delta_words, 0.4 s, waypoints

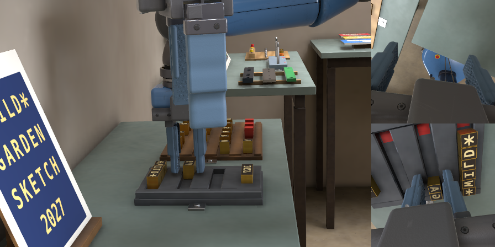R -9 268 913, 0 100 0, -99 0 12, 28. L 5 97 521, 0 100 0, -14 0 99, 94. Base. Camera 1125, -1 22 98, 100 5 0

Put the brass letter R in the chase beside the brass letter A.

R right 1 up 8 away 1 tipaway 0 L right 0
